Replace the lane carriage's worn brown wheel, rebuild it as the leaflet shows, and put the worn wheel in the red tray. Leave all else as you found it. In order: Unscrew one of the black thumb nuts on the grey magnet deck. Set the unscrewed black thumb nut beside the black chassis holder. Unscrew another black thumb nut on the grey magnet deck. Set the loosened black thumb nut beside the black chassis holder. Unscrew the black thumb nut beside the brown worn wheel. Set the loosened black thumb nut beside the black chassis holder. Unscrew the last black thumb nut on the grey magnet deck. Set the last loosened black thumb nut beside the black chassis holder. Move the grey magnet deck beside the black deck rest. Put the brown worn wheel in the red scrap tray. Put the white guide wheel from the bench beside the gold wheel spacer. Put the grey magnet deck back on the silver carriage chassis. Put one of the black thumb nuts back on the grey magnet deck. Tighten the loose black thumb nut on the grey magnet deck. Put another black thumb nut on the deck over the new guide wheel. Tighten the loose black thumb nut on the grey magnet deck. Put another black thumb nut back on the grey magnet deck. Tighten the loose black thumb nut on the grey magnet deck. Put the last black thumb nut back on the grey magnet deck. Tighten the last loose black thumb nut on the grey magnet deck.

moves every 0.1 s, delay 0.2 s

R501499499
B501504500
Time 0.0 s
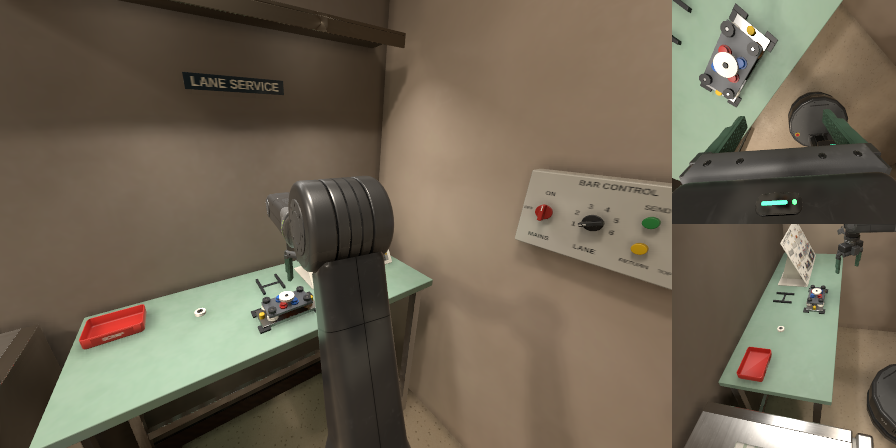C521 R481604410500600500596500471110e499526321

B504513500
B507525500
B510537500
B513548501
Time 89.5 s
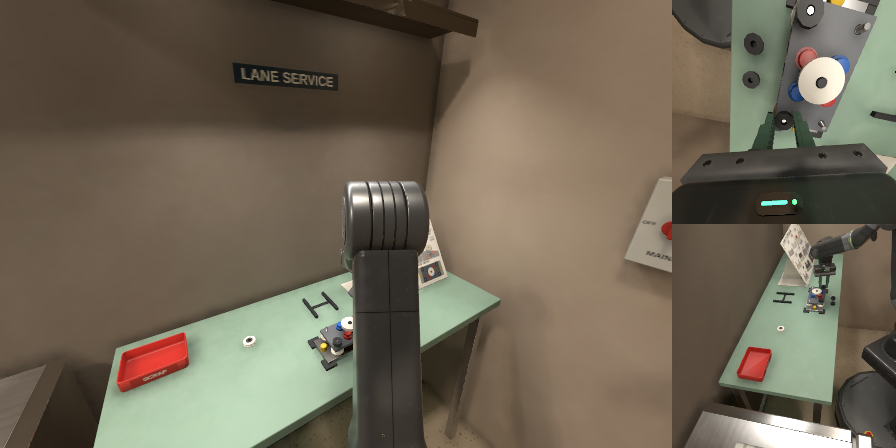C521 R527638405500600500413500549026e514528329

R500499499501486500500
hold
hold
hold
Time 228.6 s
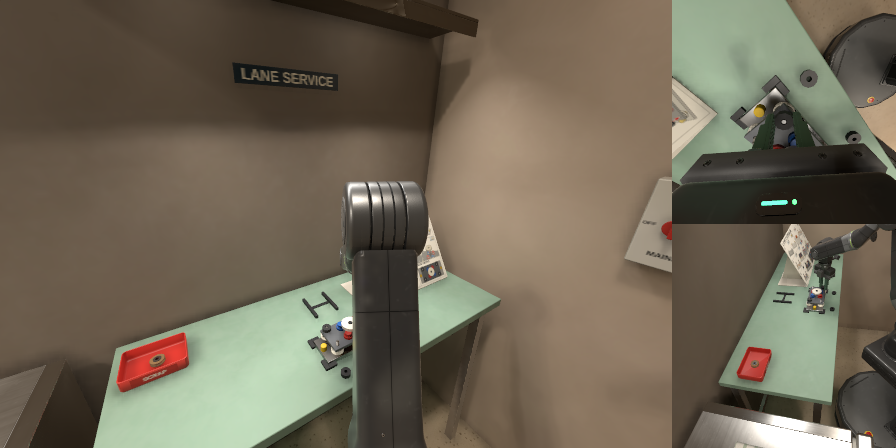C521 R527639405500600500479500402025e513528330

R501499499
hold
R501499499500503500510
R501499499500503500509
hold
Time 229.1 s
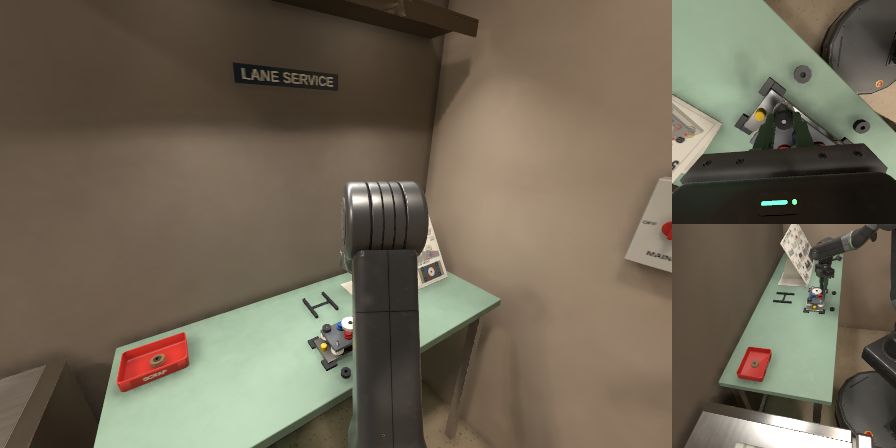C521 R527641406500600500473500404024e513529331

R500499499
hold
hold
hold
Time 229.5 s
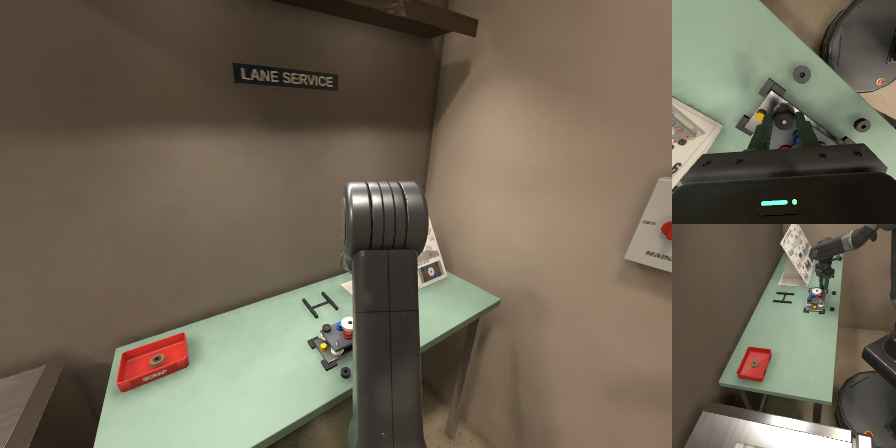C521 R527639405500600500471500404033e513528330

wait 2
R500492499500489500500
R501484498500476500505
R504479495501463500500
R509479490500454500500
R517486481500450500500
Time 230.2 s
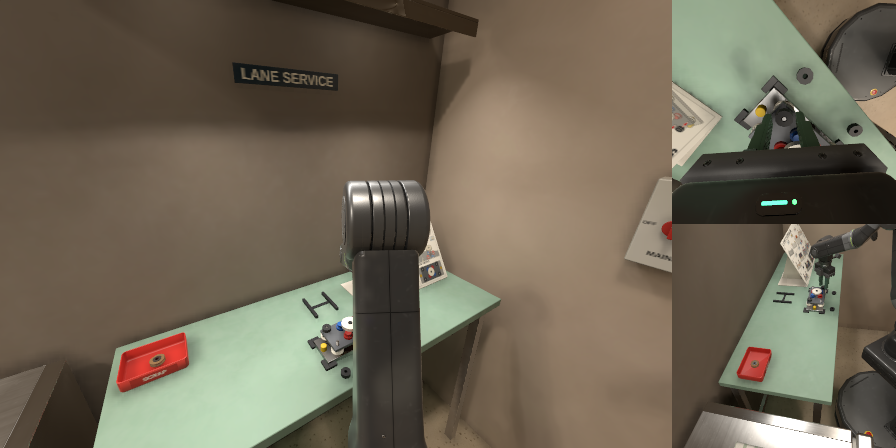C521 R527635405500600500495500400033e514526326

R523496475500449500500
R521507477500449500500
R515515483500450500500
R507517491500459499500
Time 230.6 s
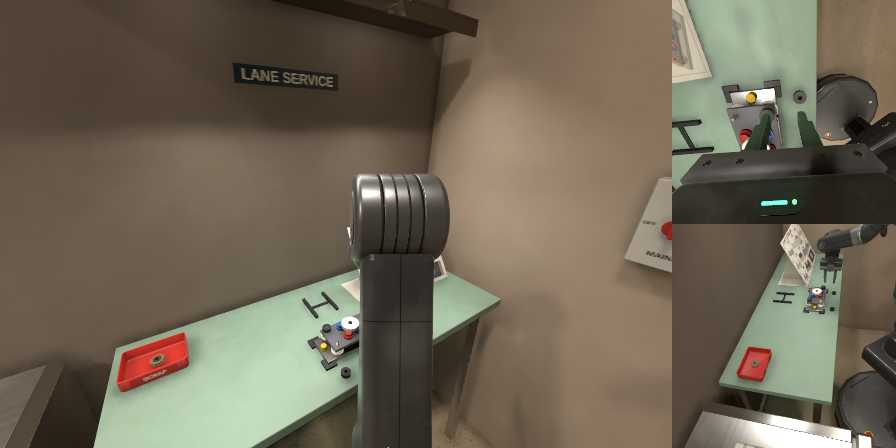C521 R535632398500600501565501424038e517524321

R502515497500471499500
R500509499500484500500
R500503499
hold
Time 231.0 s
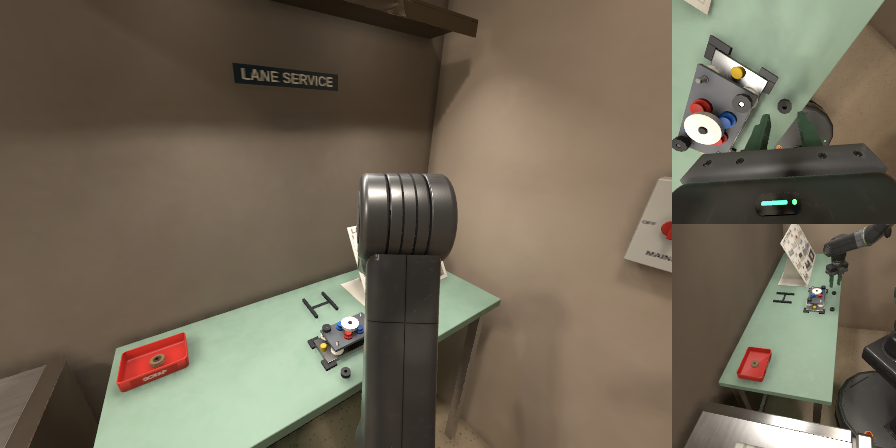C521 R538638393500600500595500469038e517524321

hold
hold
R500506499500500499500
R500514499
R500522499
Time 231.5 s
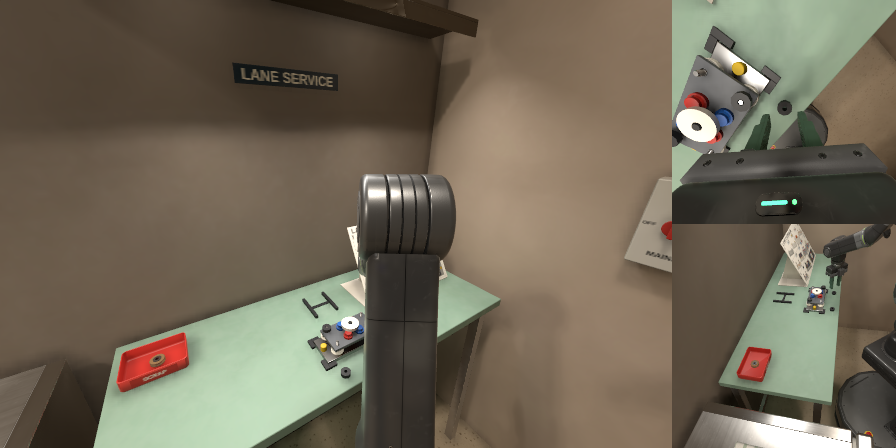C521 R538639393500600500596500471038e517524322

R501525499
R501519499
R500511499500501500500
hold
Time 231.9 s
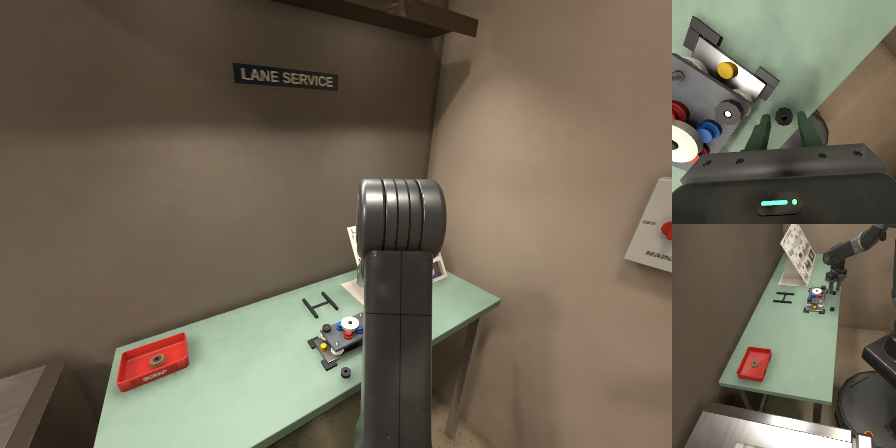C521 R538649393500600500596500471038e518527328

hold
R500499499500500500462
hold
hold
hold
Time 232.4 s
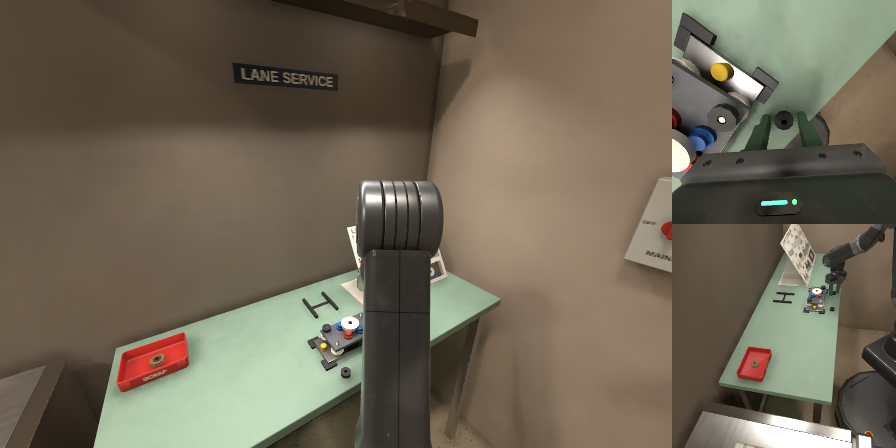C521 R538650393500600500595500470037e518527329

hold
hold
R500491499500492500500
R500480499500484500500
R500468499500476500500
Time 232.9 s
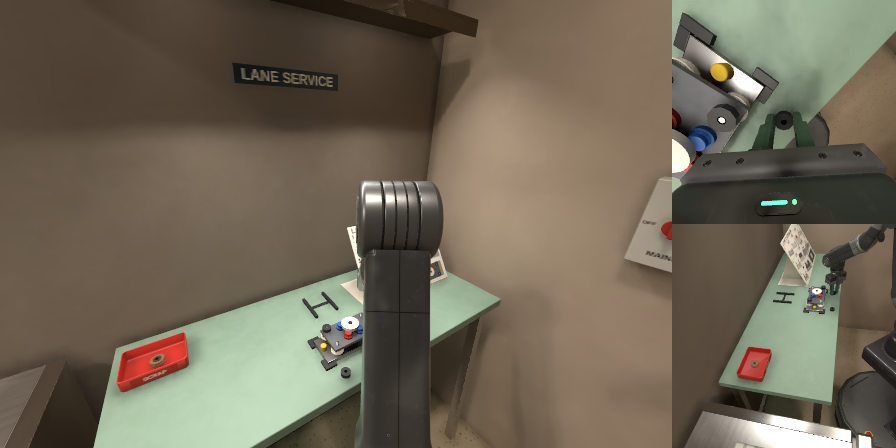C521 R538650393500600500596500471025e518527328

R500462500500469500500
R496462503500466500500
R491467510500466500500
R482479522500466500500
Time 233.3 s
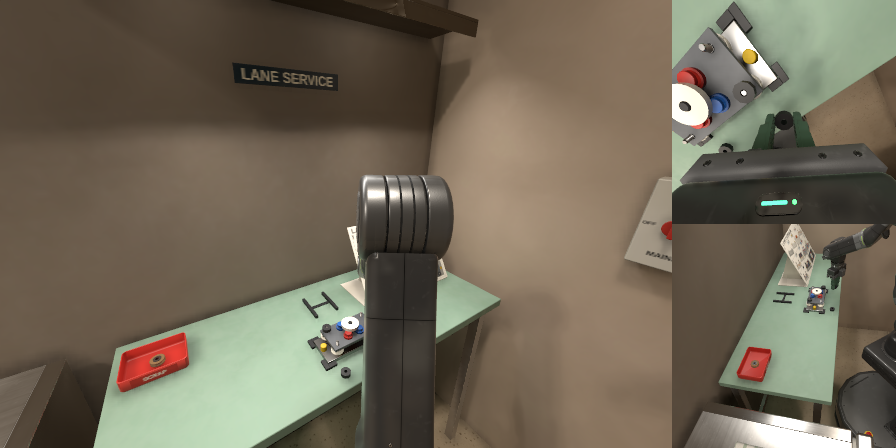C521 R538635393500600500599500511024e517523319

R475490533500466500500
R470496539500466500500
R470497539500468500500
R475498532500474500500
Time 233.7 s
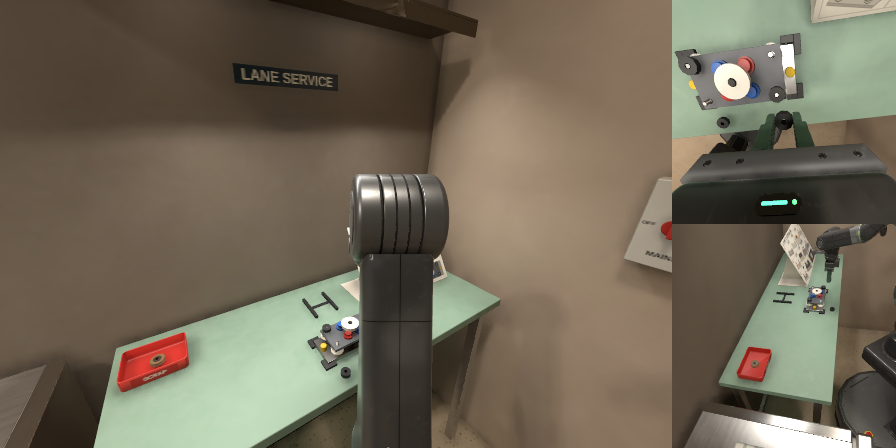C521 R529629407500600500580500559024e514527328

R482498522501481500500
R491498511501490500500
hold
hold
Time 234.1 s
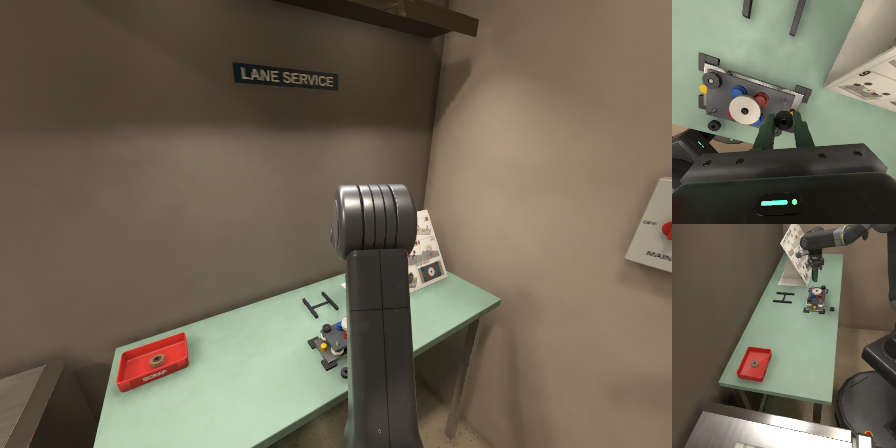C521 R519627417501600500555500584024e510530333

R501499499500500501500
hold
R500499499500500500500
R500499498
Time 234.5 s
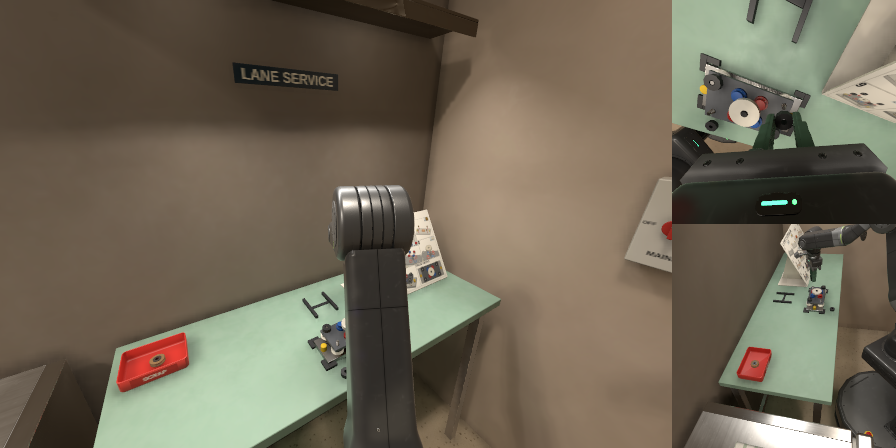C521 R519627418500600500554500584024e511530334

hold
R501500499500498500500
R501504499500489500500
R500509499500477500500
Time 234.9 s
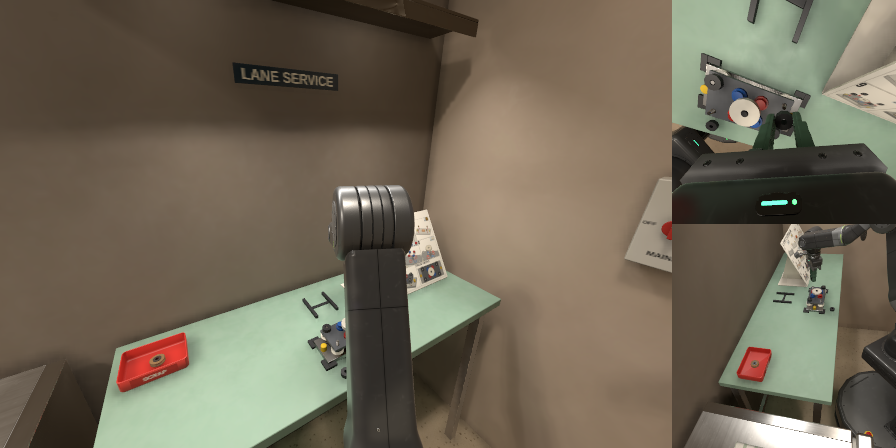C521 R519627418500600500554500584024e511530334

R500513499500463500500
R500516499501453500500
R501514498501449500500
R501510498500448500500
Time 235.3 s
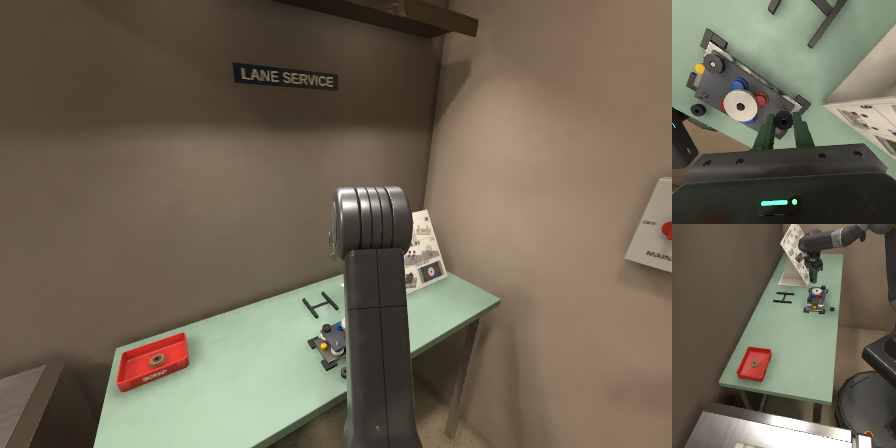C521 R519632418500600500513500599024e510531336

R500505499500447500500
R500503499500447500500
R500502499500447500500
R500503499500449500500
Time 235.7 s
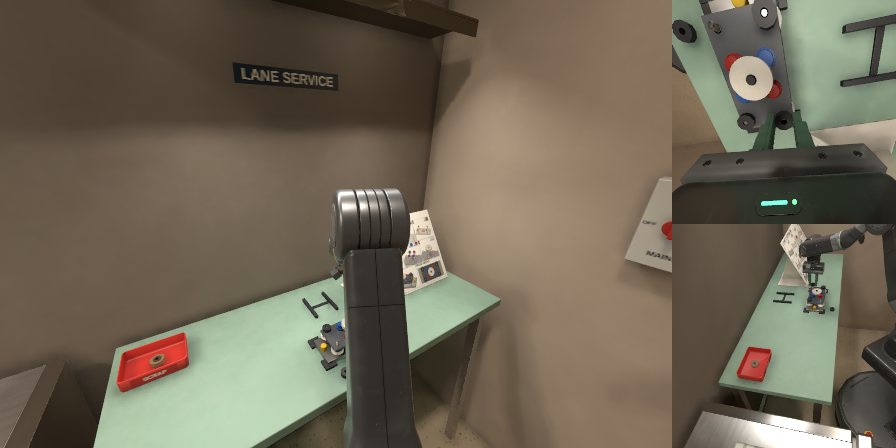C521 R519636418500600500439500579024e510532337

R500502499500459500500
R501501498500470500500
R501500499500484500500
R500500499501495500500
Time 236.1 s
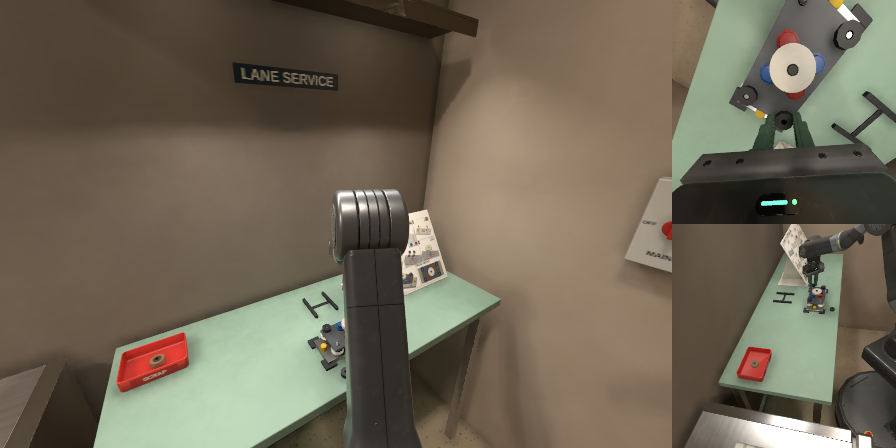C521 R519637418500600500403500523024e510532337

hold
R500499499500500500500
hold
hold
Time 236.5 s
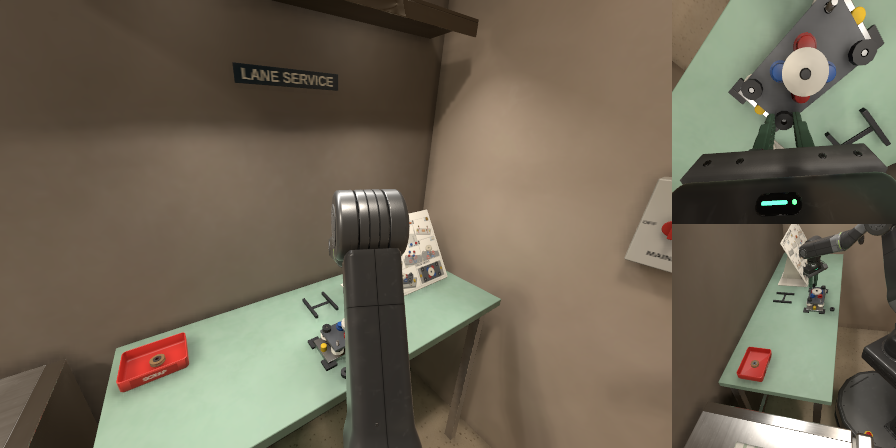C521 R519637417500600500401500513024e510532337

R501501499
R501503499500505500500
R500502499500525500500
R500501499500547500500
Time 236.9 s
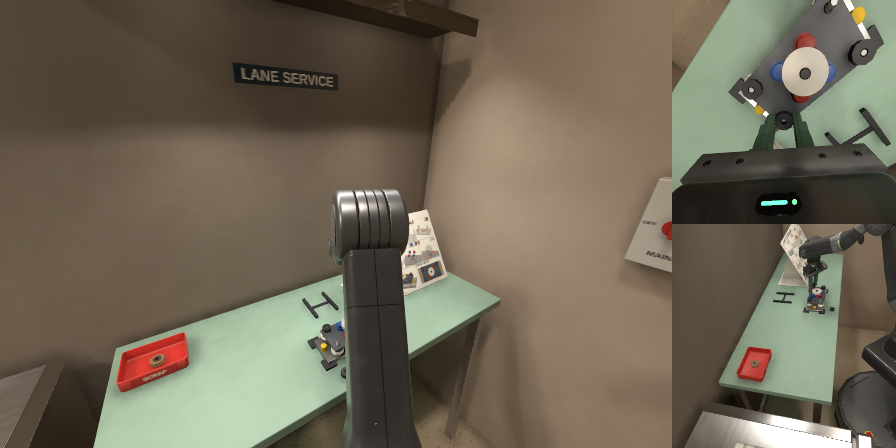C521 R519638418500600500401500514024e510532338

R500501499500557500500
R500501499500559500500
R500501499500559500500
R500501499500559500500
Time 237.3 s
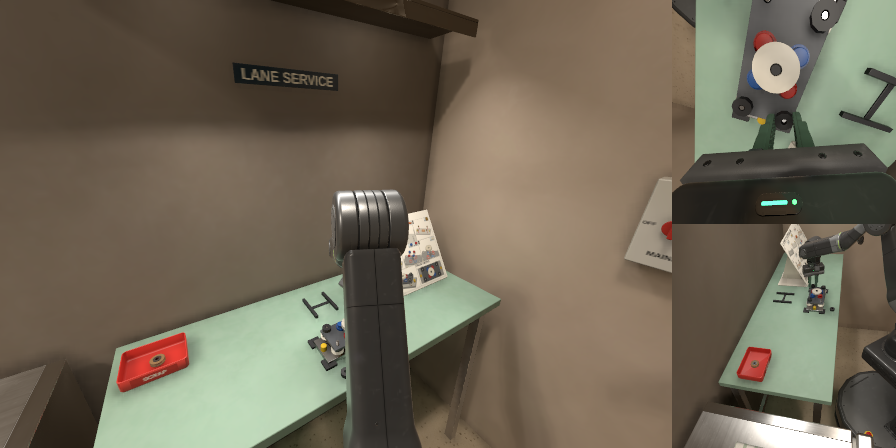C521 R519638418500600500433500574024e510533338

R500501499500560500500
R500501499500560500500
R500501499500559500500
R500501499500559500500
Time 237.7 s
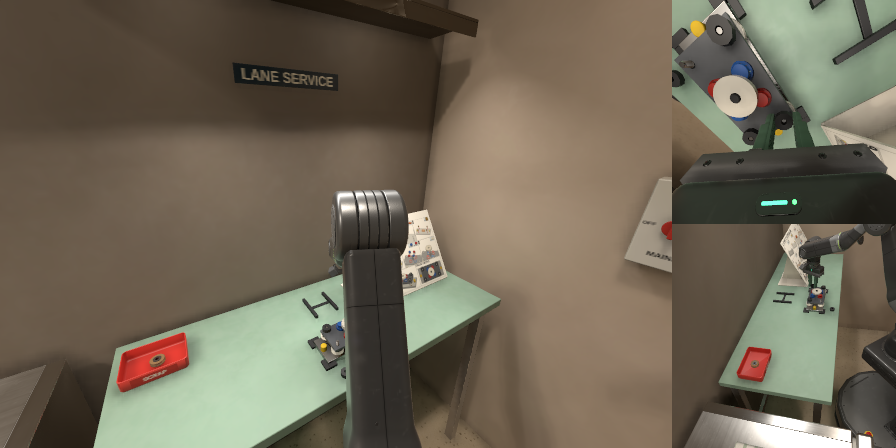C521 R519639419500600500516500599024e510534340

R500501499500559500500
R500501499501559500500
R500501499501559500500
R500501499500559500500
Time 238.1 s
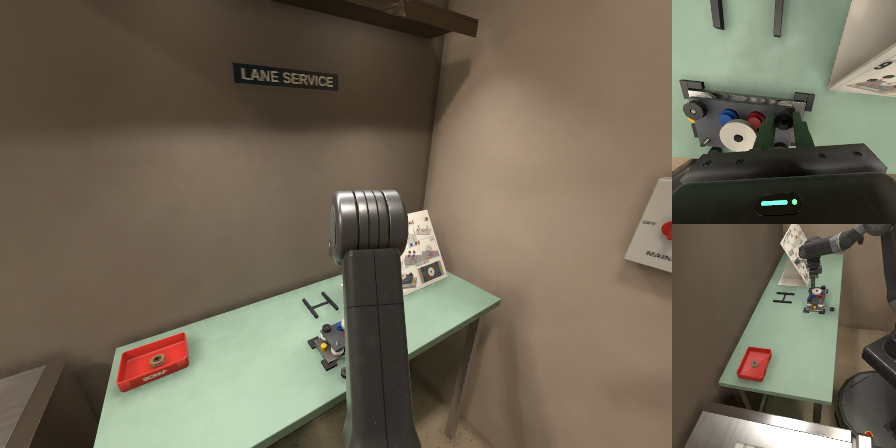C521 R519639419500600500587500550024e510534340

R500501499500560500500
R500501499501560500500
R500501499501559500500
R500501499500559500500
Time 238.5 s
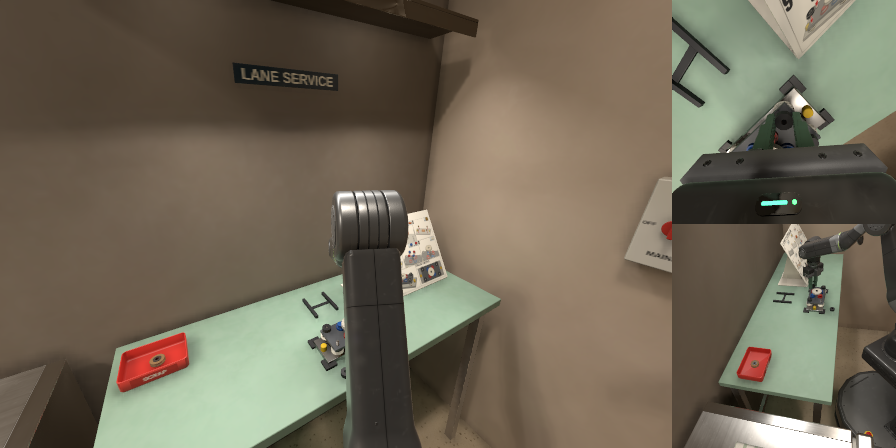C521 R519639419500600500593500463024e510534340

R500501499500559500500
R500501499500559500500
R500501499500559500500
R500501499501560500500
